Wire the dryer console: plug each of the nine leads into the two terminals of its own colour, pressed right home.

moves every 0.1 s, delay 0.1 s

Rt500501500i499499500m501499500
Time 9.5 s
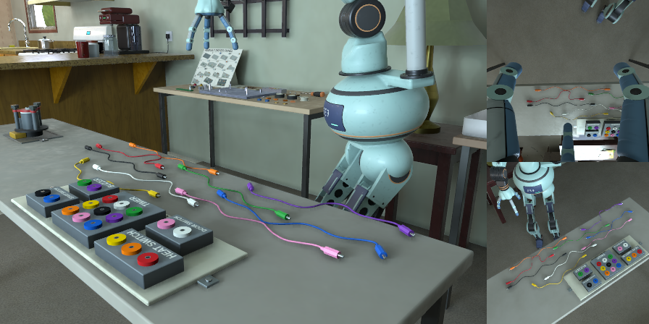C517 R475511600499600500522500403142t500418647i571541647m429541647e552408604

Rt500504500i494497501m506497501
Rt500522506i478487506m522487506
Rt500534507i477487505m523487505
Rt500534505i477487503m523487503
Rt500538499i477487501m523487501
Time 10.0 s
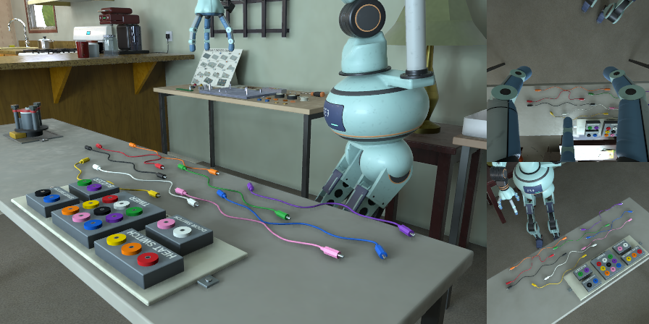C517 R475511599499600500522500403100t500444653i551529652m449529652e552408604

Rt500540491i477487498m523487498
Rt500539485i478487496m522487496
Rt500536479i479488495m521488495
Rt500531473
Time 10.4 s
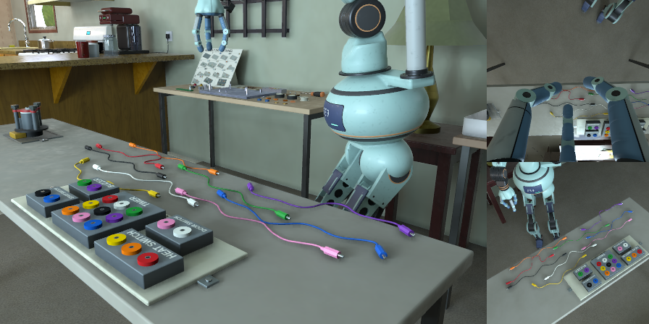C517 R475511599499600500522500403027t500492643i525514650m475514650e552408604

Rt500525475
Rt500520477
Rt500513484i498499499m502499499
Rt500506487
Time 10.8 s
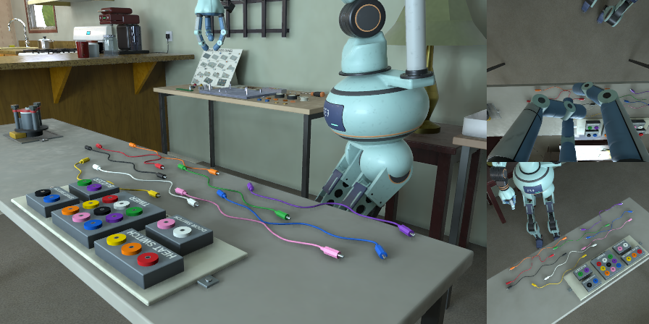C517 R475511599499600500522500403023t500525613i514508647m486508647e552408604

B503501504
Rt500500495 B511505514
Rt500499496 B522511527
B533517540
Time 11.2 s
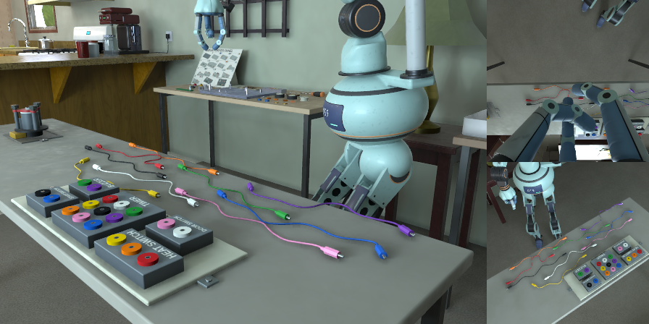C517 R472510592499600500526500404024t500528601i514508647m487508647e549408599

B542521551
B549525560
B553529567
B555530570
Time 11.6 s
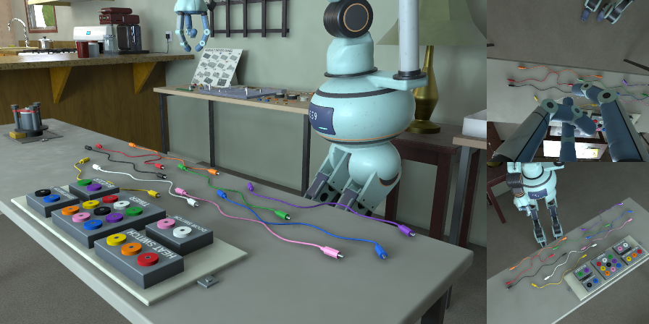C517 R459511556499600500543500410023t500527600i514508647m487508647e534408577

Rt500500501 B556530571
Rt500501501 B556530570
Rt500501502 B552528566
B546525558
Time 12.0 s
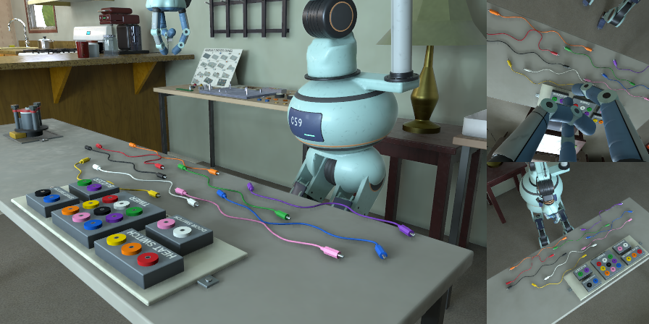C517 R453511516499600500559500419024t500528601i514508647m487508647e521408547

Rt500500501 B539521549
Rt500500501 B530515538
B520510526
B509504511
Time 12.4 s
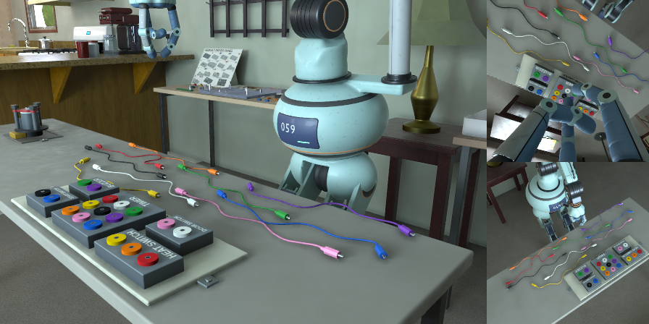C517 R453511486499600500570501428024t500528602i513508647m487508647e517408529

hold
hold
hold
hold
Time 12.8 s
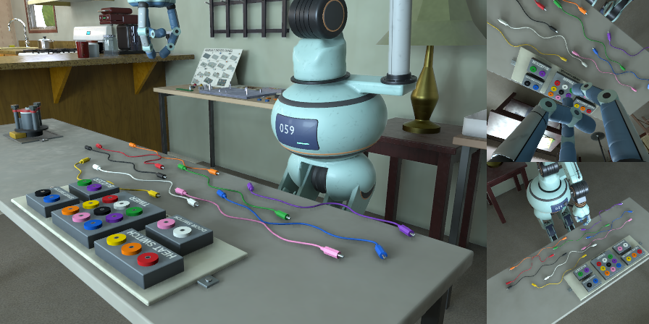C517 R454511485499600500570500429024t500528603i513508647m487508647e517408529

hold
hold
hold
R493511506505502501500
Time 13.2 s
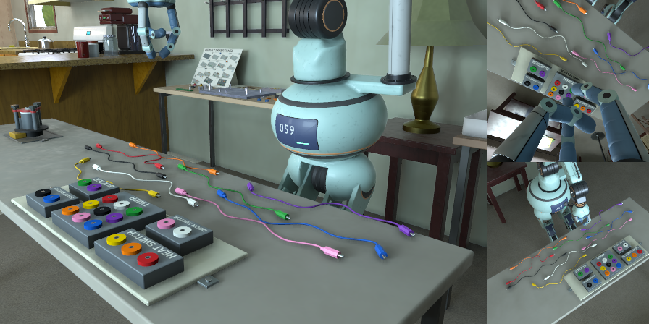C517 R453511485499600501570501428024t500529603i513508647m487508647e517408529

R486523511510504503500
R481530514514505505500
R480532516516505507500
R479535518517504508500
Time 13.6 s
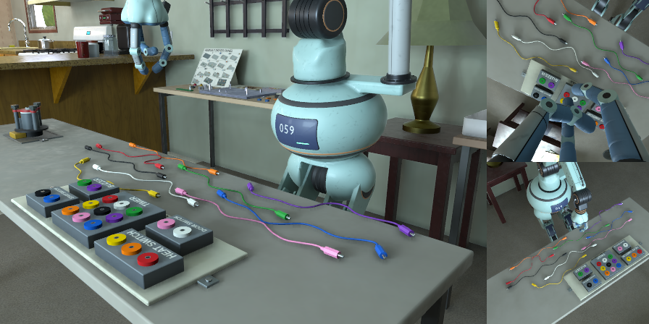C517 R446523491494598519564519426024t500528603i513508647m487508647e509414522

R478537519517504509500
R477540520517503511500
R476541521516501512500
R475542522514500512500
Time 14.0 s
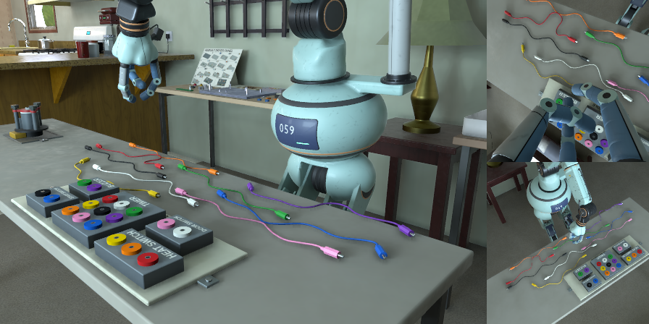C517 R436539500482588543557545431024t500529603i513508647m487508647e499426513

R474543522513499512500
R474544523512497513500
R475544523510495512500
R475543524507493511500
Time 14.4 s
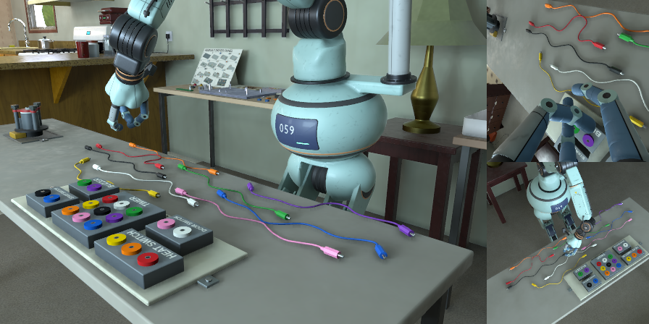C517 R423560512464574557549567444024t500528603i513508646m487508647e488441506

R475542524505492511500
R475542524504492510500
R476539523502492508500
R481532519501493506500
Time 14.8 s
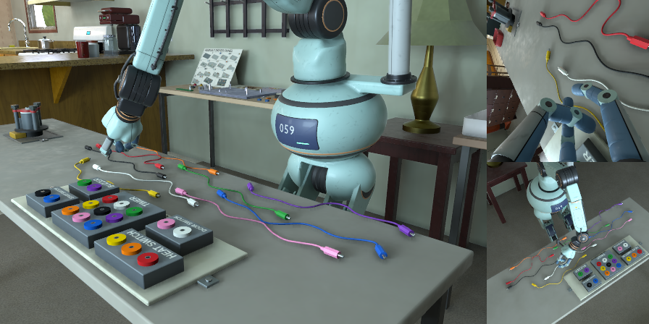C517 R413575521450566556546575452024t500528603i513508646m487508647e479457506

R486524515500495504500
R492513508
hold
hold
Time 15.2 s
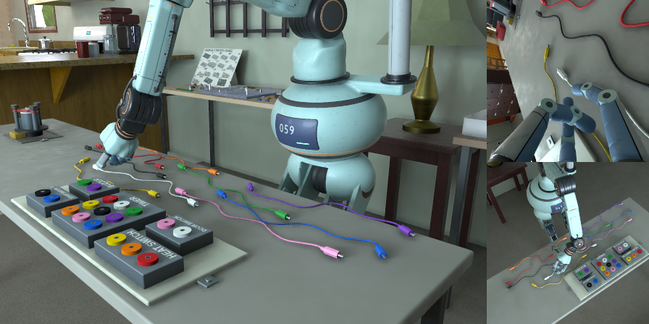C517 R409582525446564554545577454024t500528603i513508646m487508647e475463508

hold
R495501506
R490503511
R488503513500499500500
R488503512
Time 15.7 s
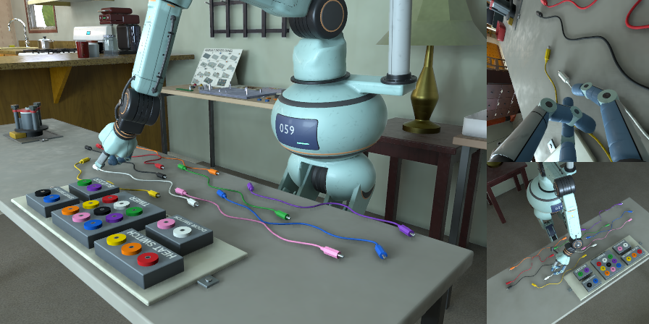C517 R407583528446564554545577454024t500528603i513508646m487508647e473464510

R489505511
R490508510
R493509507
R496507504
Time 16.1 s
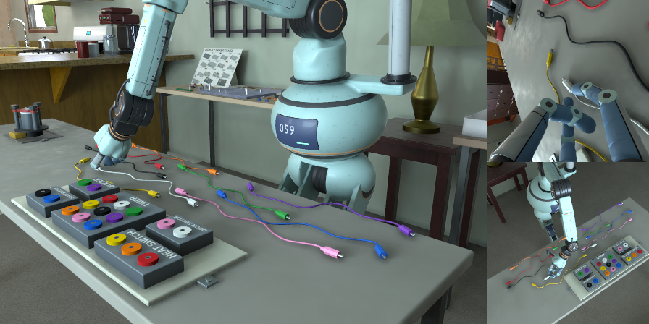C517 R402585533445564554546577455024t500528603i513508646m487508647e471467513

R500506500
R501505499
R501503499
hold
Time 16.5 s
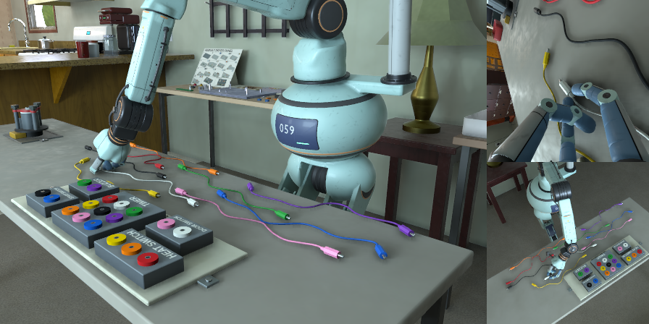C517 R402588533445564554546577455024t500528603i513508646m487508646e470469513

hold
Ri500500501m500500501
R499500500i500501501m500501501
R497498501
R495496503
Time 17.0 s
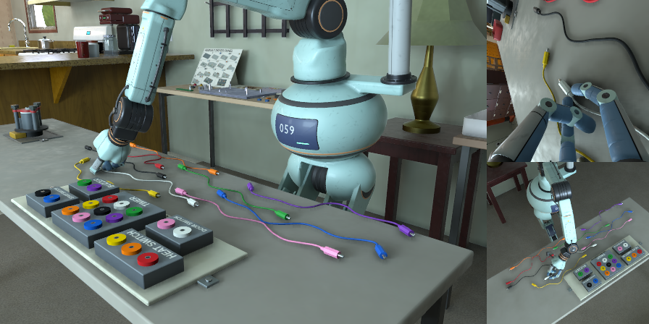C517 R401587533445564554546577455024t500528603i513508647m487508647e470469513

R497499502
R500503499
R501503498
Ri500499499m500500499
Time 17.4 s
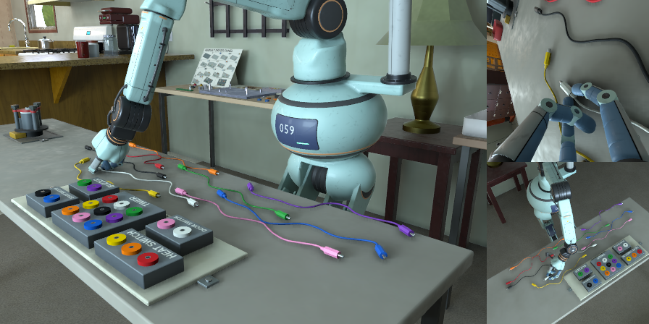C517 R401588533445564554545577455024t500528603i513508647m487508647e470469513

Rm500500499
hold
hold
hold
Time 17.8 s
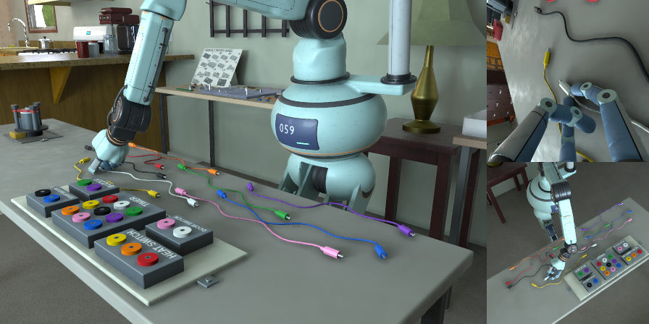C517 R401588533445564554546577455023t500528603i513507646m487508646e470469513

Ri491495498m509494498
Ri484491491m516490491
Rm515491491
Ri481491487m519491487
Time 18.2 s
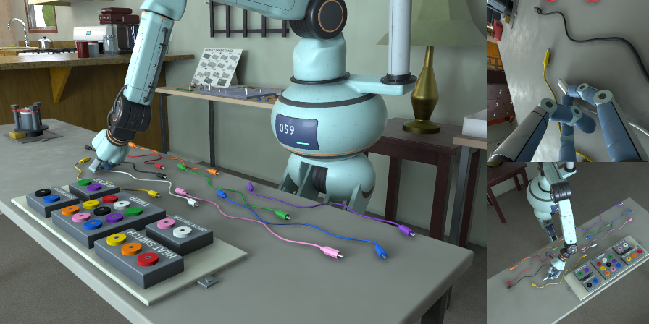C517 R401588533445564554546577455014t500528603i509500644m491500644e470469513

Ri479495486m521495486
Ri478497486m522497486
Rt500500499i479499487m521499487
hold
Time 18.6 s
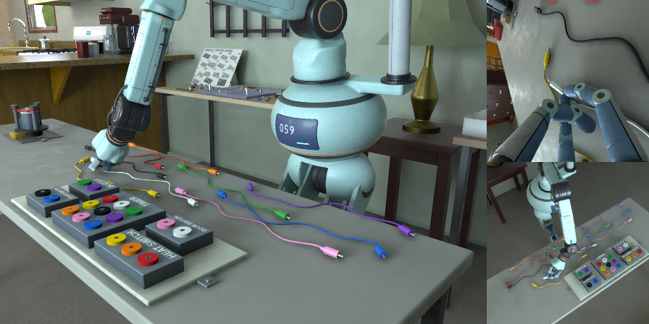C517 R401588533445564554546577455013t500528602i507499643m493499643e470469513

hold
hold
hold
R500496500
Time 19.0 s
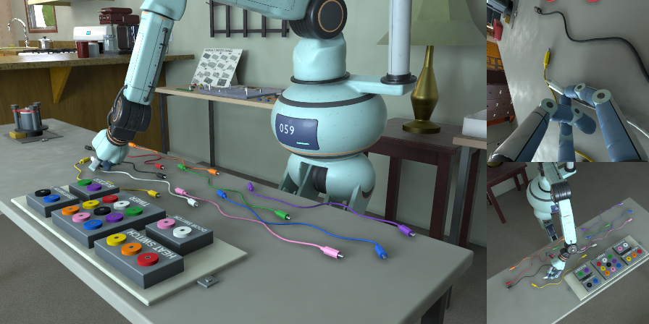C517 R401588533445564554546577455012t500528602i507499643m493500643e470469513

R500493500
R500494501
hold
R500500500
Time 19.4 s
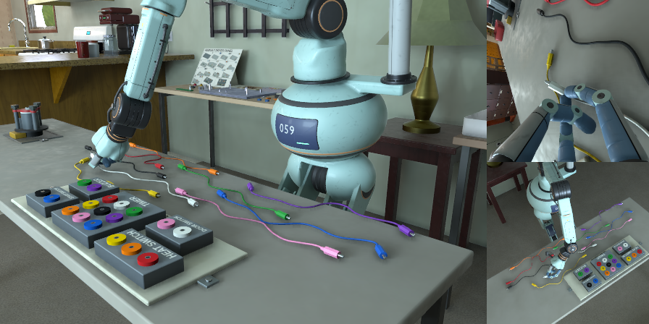C517 R401586533445564554546577455012t500528602i507499642m493500643e470467514

hold
hold
hold
Ri502503500m499502499
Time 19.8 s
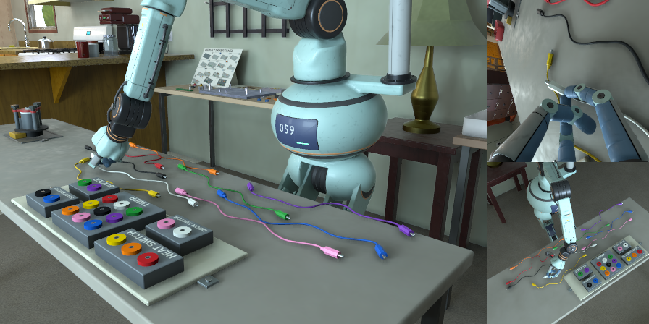C517 R401586533445564554546577455012t500528602i507499642m493500643e470467514

Rt500500501i512507502m490506500
Rm491505499
Ri513507502m490506500
Ri504504502m496504503
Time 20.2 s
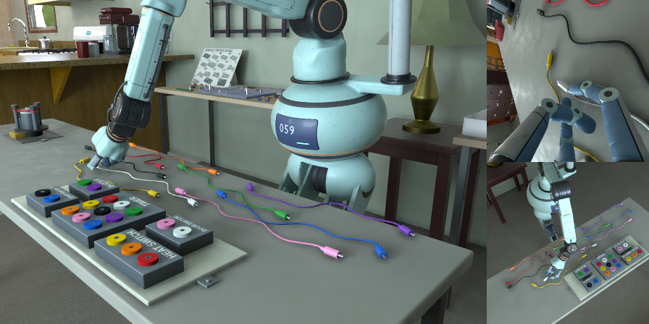C517 R401586533445564554546577455026t500528603i517506644m485505642e470467514

Ri498502502m501502504
Rt500500499i494500502
Rm504500502
Rt500500499
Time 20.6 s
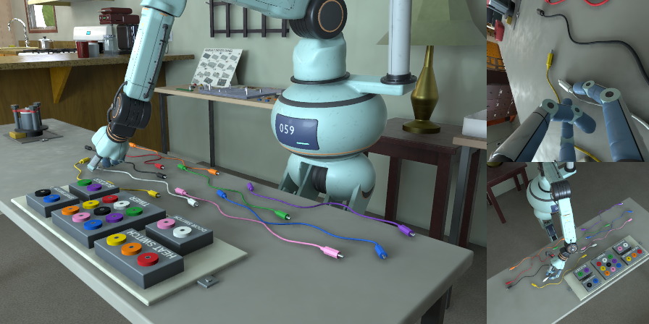C517 R401586533445564554546577455026t500528602i515508647m485507646e470467514

hold
hold
R504489496t500500501
R508480492
R514482487
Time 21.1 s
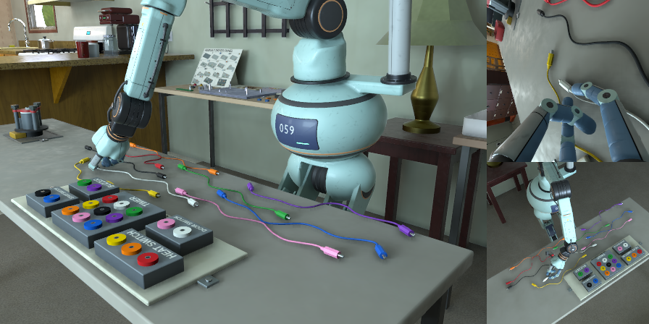C517 R402583532445564553546577455024t500529602i514508647m487508647e472463513

R518490484
R515502486
R510511491
R505510496
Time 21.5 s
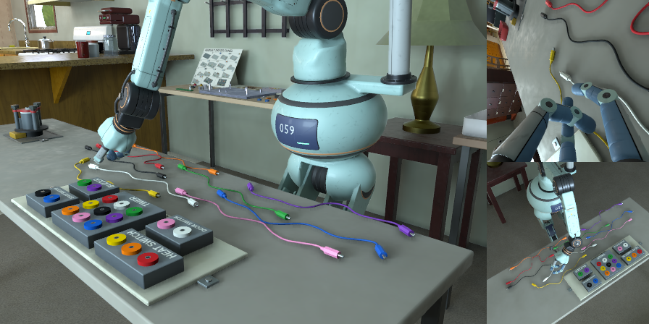C517 R408580526445564554546577455024t500529602i514508647m487508647e475462508

hold
hold
R500500500
R499500501500499500500
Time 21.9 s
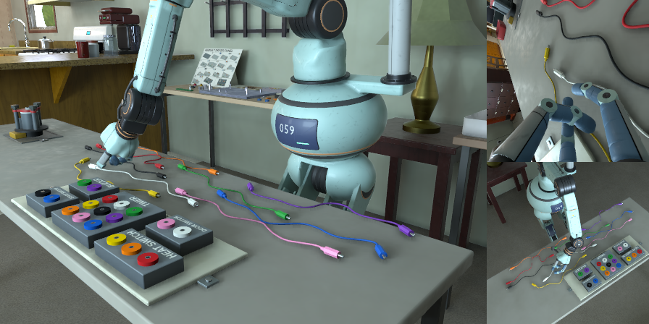C517 R409582526445564554545577455024t500528602i514508647m487508647e475463508

R493502508500495500500
R487504515500490500500
R484504518500488500500
R484504518500488500500
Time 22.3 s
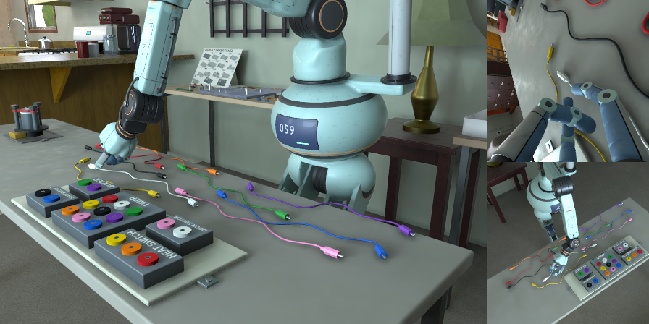C517 R404583531439564547551577461024t500529602i514508647m487508647e472462513

R486506513500492500500
R489509509
R492509505
R496507502
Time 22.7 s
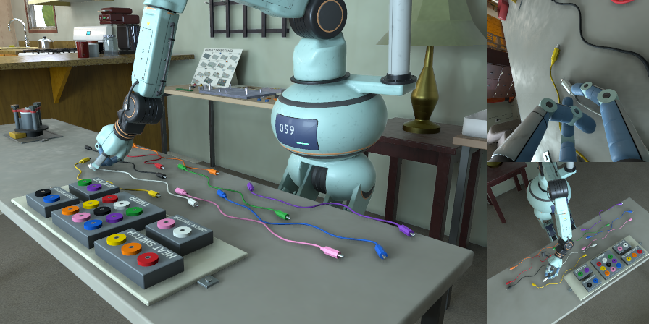C517 R399587535436564542553577464024t500529602i514508647m487508647e469465517

R500506501
R501505500
hold
Ri499503500m500503500
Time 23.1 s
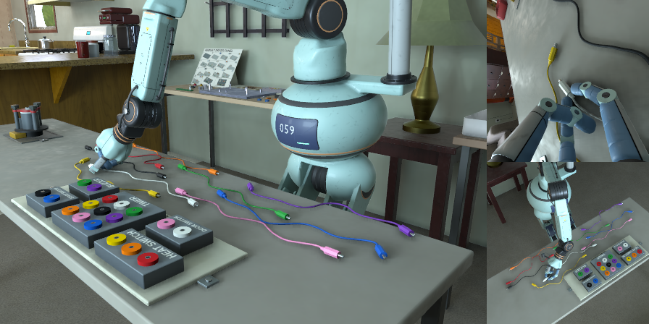C517 R399588535436564542553577464022t500528603i514505646m487505646e469467517

Ri499505501m500506501
Ri499507501m500508501
Ri490500499m510500499
Ri480493489m520493489
Ri482493490m518493489
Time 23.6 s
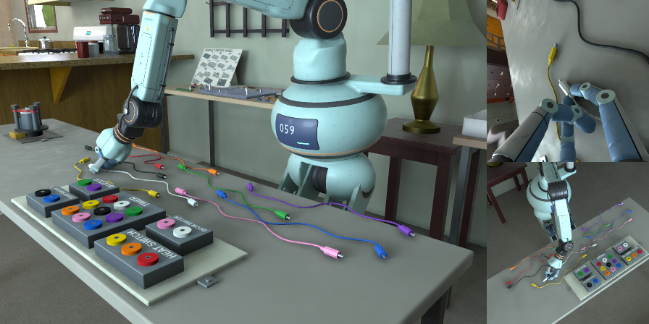C517 R399588535436564542553577464017t500528603i509505646m491505646e469467517

Ri486496491m514496491
Ri487499493m513499493
Rm513500494
hold
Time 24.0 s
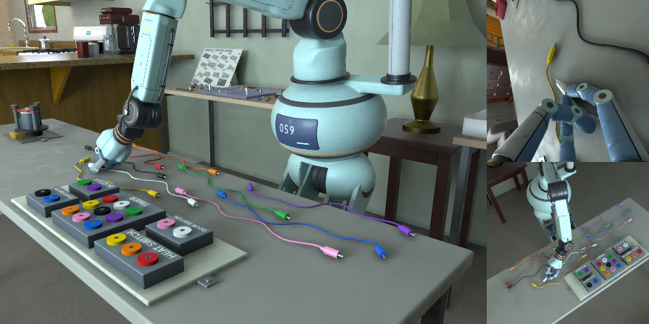C517 R399589535436564542553577464015t500529602i509502644m491503644e469467517

hold
hold
hold
hold
hold
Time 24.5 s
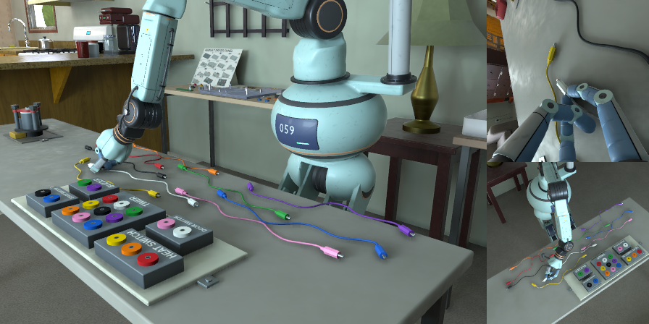C517 R399589535436564542553577464015t500528602i509503644m491503644e469467517

R501484498496502499500
R502468495491504499500
R503461494487506498500
R504461492485507497500
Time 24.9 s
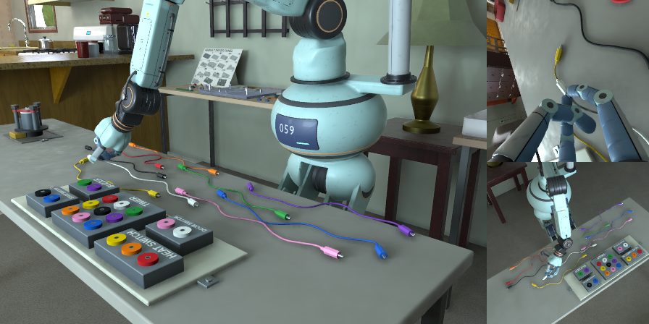C517 R400578533439570538552571453015t500529602i509503644m491503644e472455520

R506462489483507498500
R509465485482507498500
R512470482483508498500
R514473478483508498500
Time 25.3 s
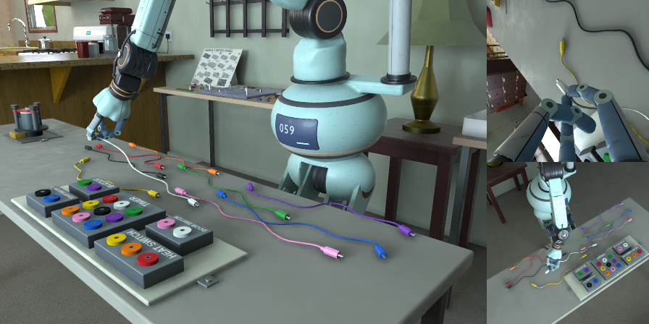C517 R404563527444579525547555431015t500528603i509503644m491503644e481438524

R516478475482507498500
R517483473483507498500
R518488472483507497500
R519492471483507497500
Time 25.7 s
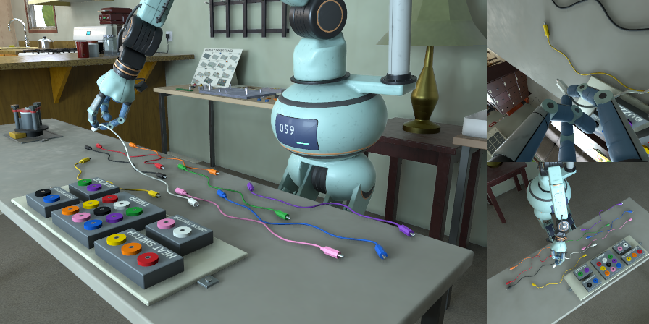C517 R411555514449585509540533415015t500529602i509503644m491503644e488429524

R519494471483508496500
R519495471483508495500
R519495471483507495500
R519495472483507495500
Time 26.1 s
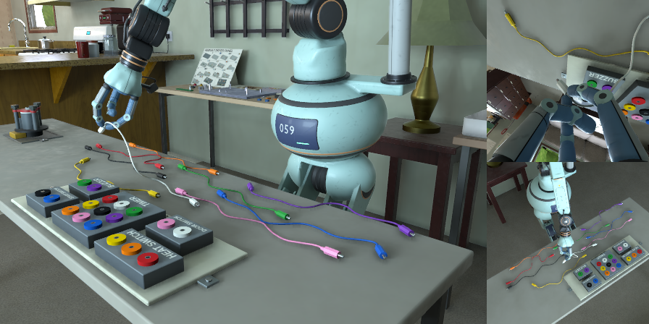C517 R420552501454588493531508405015t500529602i509503644m491503644e493424524

R519496472483507494500
R518496472484506494500
R518496473485506493500
R518496473485507492500
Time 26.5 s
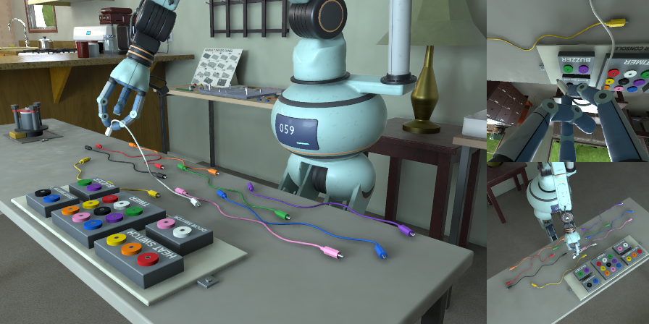C517 R428550488460588476520483404015t500528602i509503644m491503644e496422523

R519495472485507491500
R518496472485506491500
R517498472486506491500
R517500471486507491500
